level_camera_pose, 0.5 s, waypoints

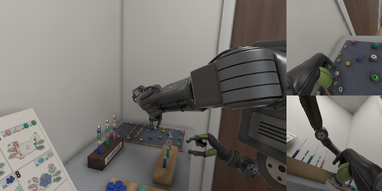R 201 344 647, -94 26 20, -21 -95 23, 15, tips 15 26 125, 15 68 125, 7 43 74, -10 40 66, -22 39 60. L 79 372 926, 0 100 -1, -74 -1 -67, 13, tips 15 -27 124, 15 -67 125, 7 -43 74, -10 -40 66, -21 -39 60. Base. Camera 404, 1 21 98, 100 -3 0
R550586412406526520479405523015t500500500i500500500m500500500r500500500l500500500 L520593481500600499426499433013t500500500i500500500m500500500r500500500l500500500 B500500500

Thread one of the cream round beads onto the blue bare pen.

Ri500501501 L519595481500600499426500433013i499500499m499500500
